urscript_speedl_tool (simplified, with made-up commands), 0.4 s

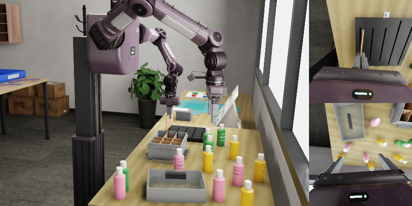R 226 329 1227, 0 100 0, 5 0 100, 110. L 98 518 1896, 0 100 0, 95 0 -31, 2. Base. Camera 624, 0 23 97, 100 -2 0

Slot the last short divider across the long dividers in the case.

right: speedl(in_tool([0.001, 0.000, -0.001, 0.00, 0.00, 0.00]), a=5)
right: rq_move(0)
left: speedl(in_tool([-0.073, 0.046, -0.101, 0.01, 0.01, 0.67]), a=5)
left: rq_move(255)
set_base([0.000, 0.000, 0.000])
